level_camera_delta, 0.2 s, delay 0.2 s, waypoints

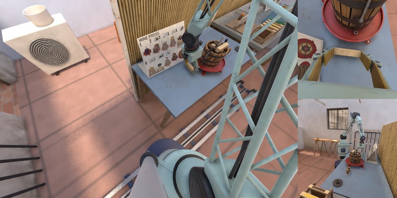R 360 644 626, 36 92 17, 44 0 -90, 108. Base. Head 31 64. Camera 1445, 0 90 44, 100 0 0

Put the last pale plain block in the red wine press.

R500442500500500500490 B500500500
